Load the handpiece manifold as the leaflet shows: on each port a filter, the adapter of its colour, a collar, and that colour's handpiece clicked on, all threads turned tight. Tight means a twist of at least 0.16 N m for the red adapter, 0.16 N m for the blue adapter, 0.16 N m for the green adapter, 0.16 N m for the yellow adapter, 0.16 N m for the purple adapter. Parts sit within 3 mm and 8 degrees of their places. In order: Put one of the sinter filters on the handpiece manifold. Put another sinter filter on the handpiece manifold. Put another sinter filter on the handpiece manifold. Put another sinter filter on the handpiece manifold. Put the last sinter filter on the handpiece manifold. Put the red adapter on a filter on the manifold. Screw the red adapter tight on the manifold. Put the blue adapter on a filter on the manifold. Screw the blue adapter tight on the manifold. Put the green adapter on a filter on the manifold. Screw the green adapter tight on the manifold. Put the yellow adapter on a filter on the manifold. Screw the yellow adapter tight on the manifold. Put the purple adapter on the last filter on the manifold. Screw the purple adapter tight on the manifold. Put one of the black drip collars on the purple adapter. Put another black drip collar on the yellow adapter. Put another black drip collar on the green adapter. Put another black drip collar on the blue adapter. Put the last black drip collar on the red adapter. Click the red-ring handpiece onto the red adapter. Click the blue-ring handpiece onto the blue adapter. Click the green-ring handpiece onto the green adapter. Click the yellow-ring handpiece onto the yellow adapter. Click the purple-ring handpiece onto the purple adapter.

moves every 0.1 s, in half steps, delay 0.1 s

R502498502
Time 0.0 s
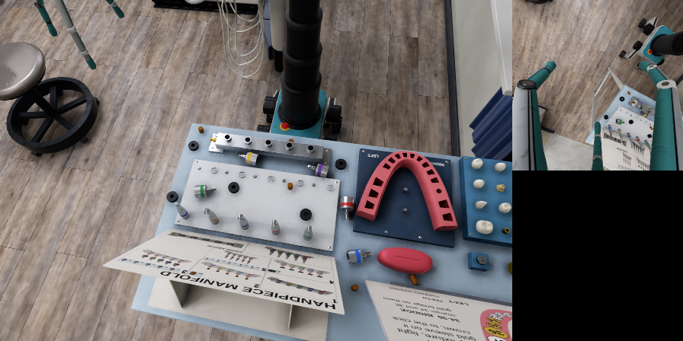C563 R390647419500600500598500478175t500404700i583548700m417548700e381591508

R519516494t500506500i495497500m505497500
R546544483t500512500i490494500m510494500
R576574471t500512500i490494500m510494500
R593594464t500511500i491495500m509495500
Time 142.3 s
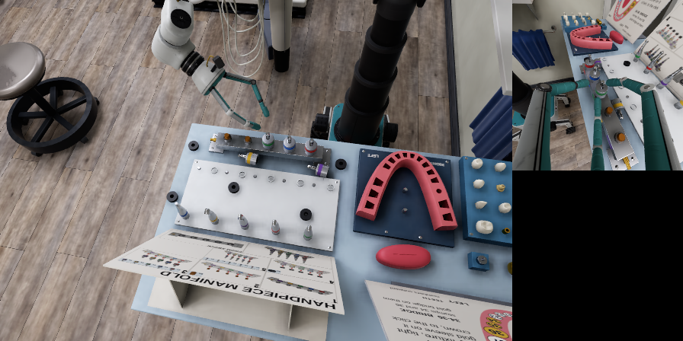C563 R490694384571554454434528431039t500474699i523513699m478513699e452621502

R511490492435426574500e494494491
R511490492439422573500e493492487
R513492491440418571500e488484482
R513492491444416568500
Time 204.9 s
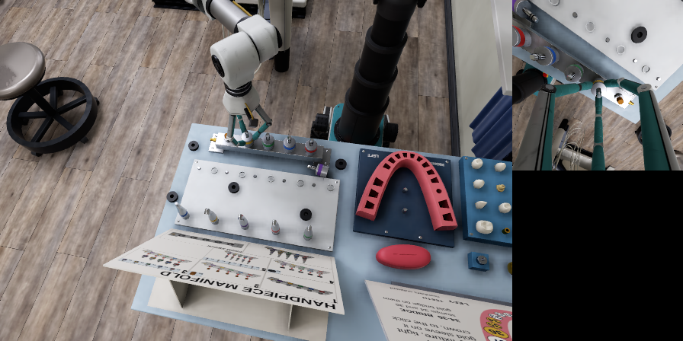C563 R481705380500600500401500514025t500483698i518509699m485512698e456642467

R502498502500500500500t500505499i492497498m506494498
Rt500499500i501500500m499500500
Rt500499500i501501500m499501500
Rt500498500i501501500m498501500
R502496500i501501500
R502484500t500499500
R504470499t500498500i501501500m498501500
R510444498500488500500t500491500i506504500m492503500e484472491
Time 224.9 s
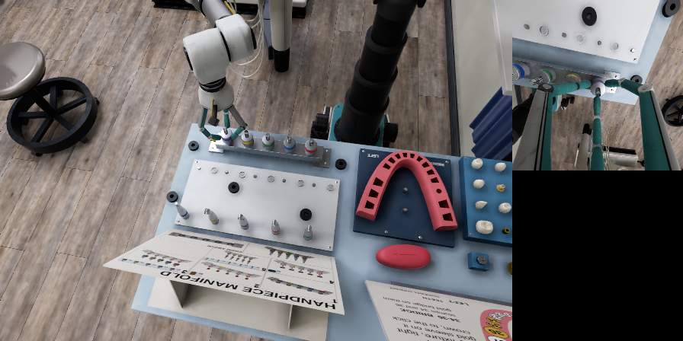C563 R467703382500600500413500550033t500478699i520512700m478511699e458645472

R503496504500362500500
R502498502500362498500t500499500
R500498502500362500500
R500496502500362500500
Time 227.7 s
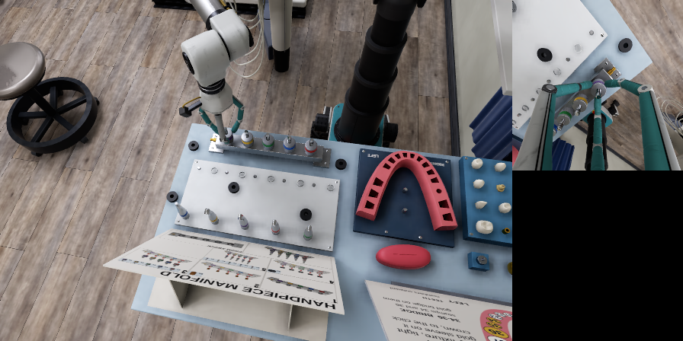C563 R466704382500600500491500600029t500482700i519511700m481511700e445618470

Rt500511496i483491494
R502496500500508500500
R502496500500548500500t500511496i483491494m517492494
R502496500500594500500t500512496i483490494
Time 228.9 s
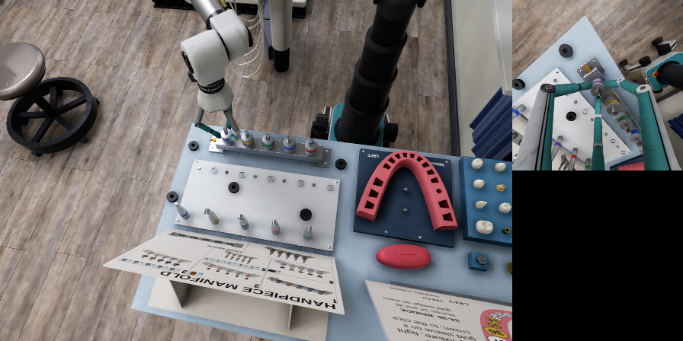C563 R466705382500600500599500512025t500483698i517510699m483511699e446621471

R502496502500642500500
R502498502500642500500
R502498502500640500500
R504498501500640500500i476490491m519487492e510526508
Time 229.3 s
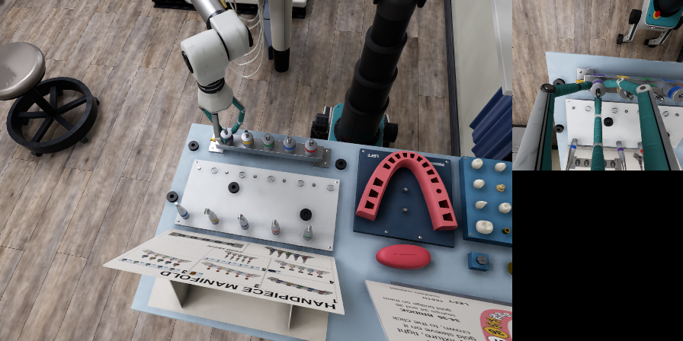C563 R466705382500600500580500440025t500482698i518509700m483511699e447624472

R504496501500642502500
R504498501500642502500
R504498501500642500500
R502496502500642500500
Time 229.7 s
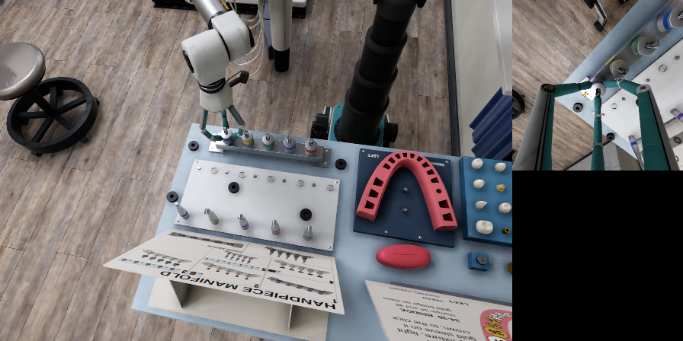C563 R466705383500600500496500400025t500482699i517509699m483510699e449629472

R502498502500642500500
R504498499500642500500
R504498499500642500500
R502496500500642500500
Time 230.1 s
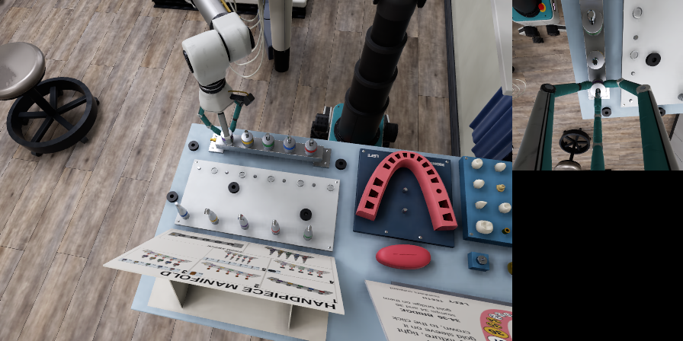C563 R467705382500600500421500438025t500482699i517509699m483510699e452635473

R502496500500642500500
R502498500500642502500e518532500
R502498500500642502500e518528499
R502496500500634502500t500511497i482493494m515491495
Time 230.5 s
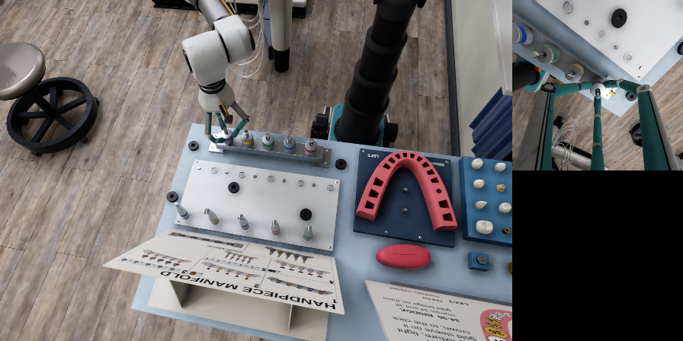C563 R467705382500600500402501521025t500482699i517510699m483510699e456643473

R502496502500602500500t500504499i494498499m505497499
R502496502500558500500t500499500i501500500m500501500
R502494502500512500500t500499500i501500500m499501500
R502490502500474500500t500498500i501501500
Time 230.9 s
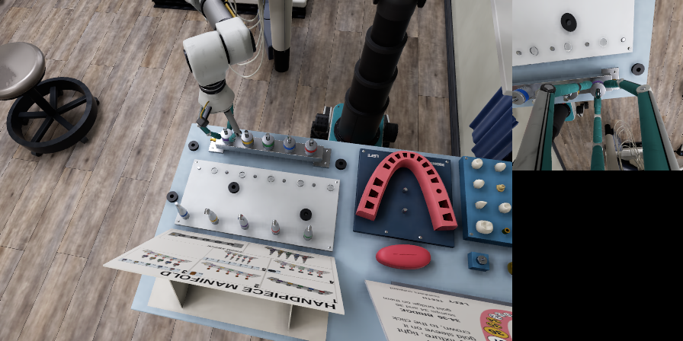C563 R466705382500600500435500576027t500481699i518510700m482511700e460648472

R504486501500428500500t500498500i501501500m498500500
R505484503500390500500t500498500i502501500
R505488503500366500500
R503494504500360500500
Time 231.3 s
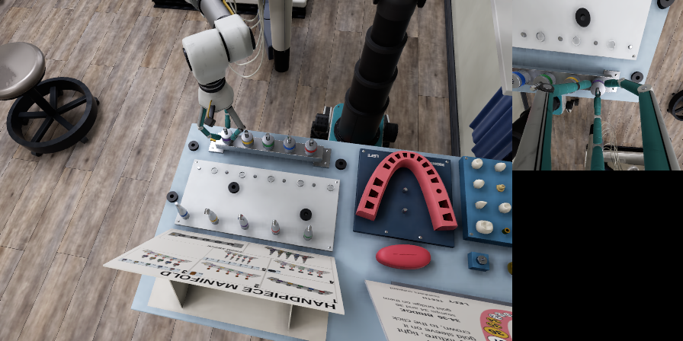C563 R467703382500600500413500550032t500478699i520511700m479511700e457644472

R502496502500358500500t500499500
R501498504500358500500i501501499
R503498504500356500500t500498501m500501500
R503498504500358500500i500501500
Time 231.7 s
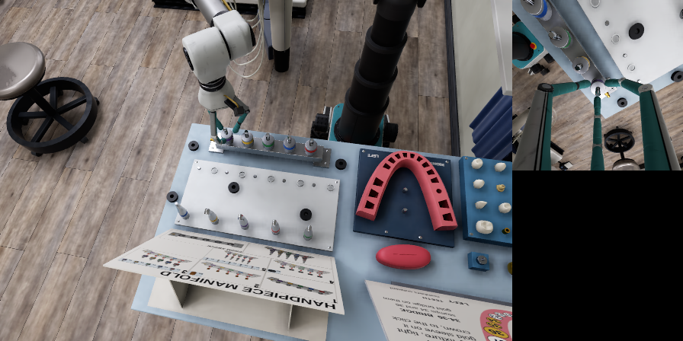C563 R467703382500600500406500466034t500477699i521512700m479511700e452635472

R502496502500358500500t500499500
R500496502500358500500
R500496502500356500500
R500498502500356500500
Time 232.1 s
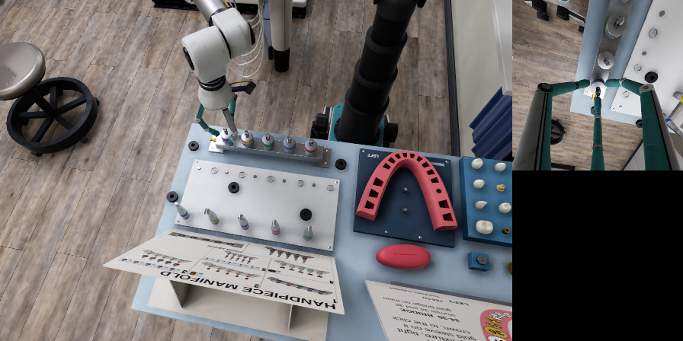C563 R467703383500600500456500410036t500476700i521513700m479512700e449628472

R502498502500356500500
R500498500500358500500
R500496500500358500500
R502496500500358500500
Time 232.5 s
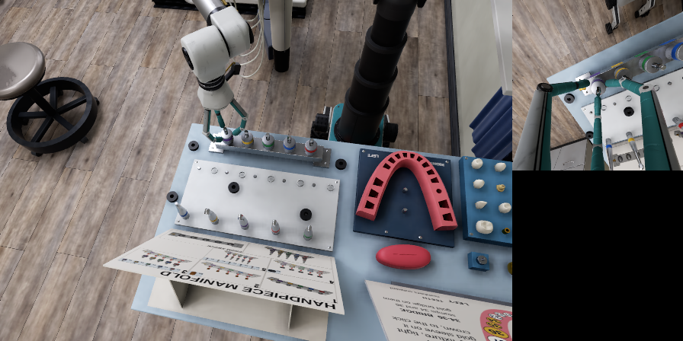C563 R466703383500600500550500414035t500476699i521513700m479512700e447623472

R502496502500356502500
R502498500500356502500
R502498500500356500500
R502498500500362500500t500502500i497498500m503498500
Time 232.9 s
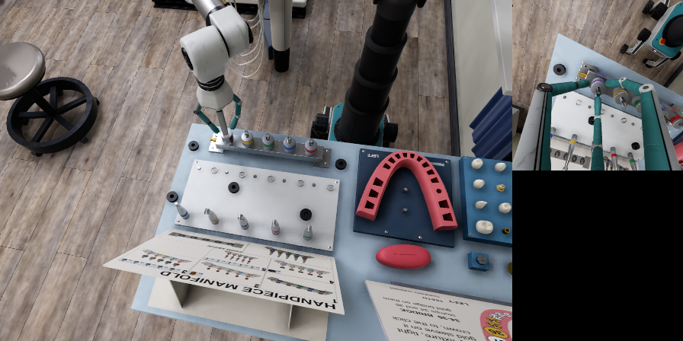C563 R466703382500600500599500484035t500476699i521513700m479512700e446620472

R502504500500386500500t500504500i496497500m505497500
R504510501500418502500t500504500i496497500
R502510502500454500500t500504500i500499499m501500499
R502504502t500504500i500500499m501500499
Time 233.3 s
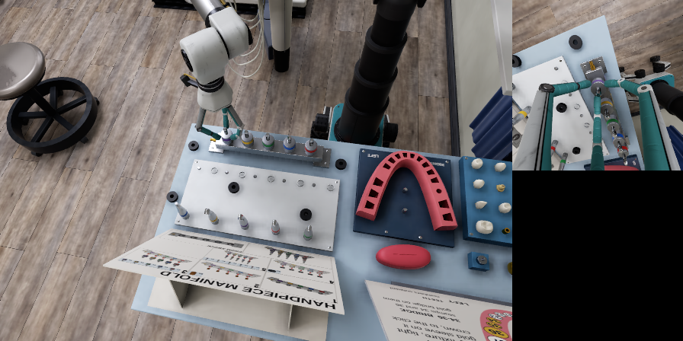C563 R466704382500600500585500553030t500479699i519511700m481510700e445619471

Rt500505500
R502498502t500503499i494496499m507496498
Rt500508497i485491496m516491495
R502498502500508502500t500514494i478487492m523487491
R502498502500548502500t500515495
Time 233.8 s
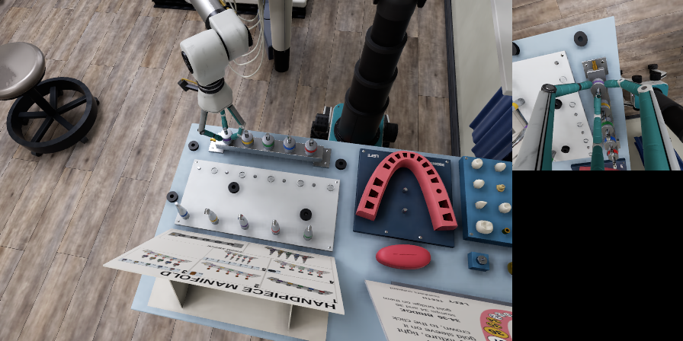C563 R466704382500600500580500560026t500482699i518510699m482510699e445619471

R502498502500594500500t500509497i485492495m516492495
R503498504500626500500
R503498504498638500500m515491495
R503498504500642500500i484493495
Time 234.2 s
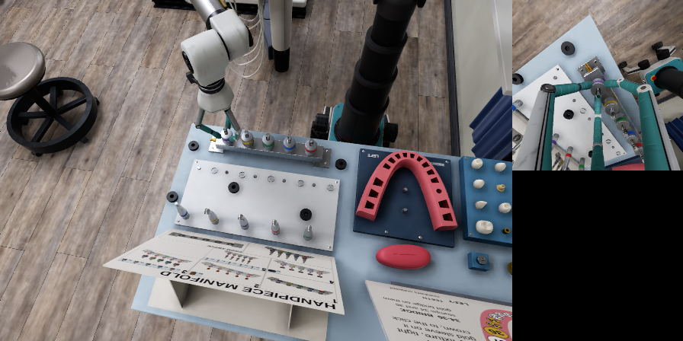C563 R466704382500600500598500519026t500482698i518510699m483510699e446620471

R503498504500642500500t500511497i482492494m517489494
R502498502500642500500t500510497i483493494m516490494
R502498502500642500500
R504498501500642500500t500509497i484493495m515491495
